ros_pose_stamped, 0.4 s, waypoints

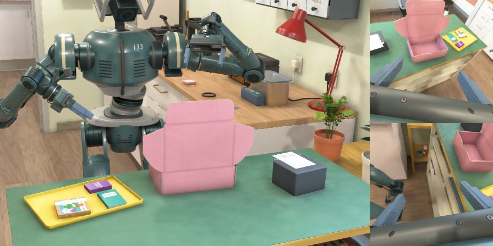R 405 -140 153, 7 79 -61, 94 15 30, 110. L 351 262 309, 77 -30 -56, -38 -92 -4, 110. Base. Camera 2102 -125 697, -93 17 -32, 18 98 2
right_pose: {position: {x: 0.4049, y: -0.1399, z: 0.1527}, orientation: {x: -0.530, y: -0.722, z: -0.379, w: 0.232}}
right_gripper: {position: 0.1100}
left_pose: {position: {x: 0.3509, y: 0.2622, z: 0.3093}, orientation: {x: 0.865, y: -0.182, z: 0.462, w: 0.075}}
left_gripper: {position: 0.1100}
base: {forward: 0.0000, left: 0.0000, turn_left: 0.000}

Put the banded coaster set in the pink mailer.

right_pose: {position: {x: 0.4063, y: -0.1384, z: 0.1522}, orientation: {x: -0.531, y: -0.722, z: -0.378, w: 0.232}}
left_pose: {position: {x: 0.3526, y: 0.2640, z: 0.3082}, orientation: {x: 0.865, y: -0.182, z: 0.461, w: 0.076}}
base: {forward: 0.0441, left: 0.0447, turn_left: 0.034}
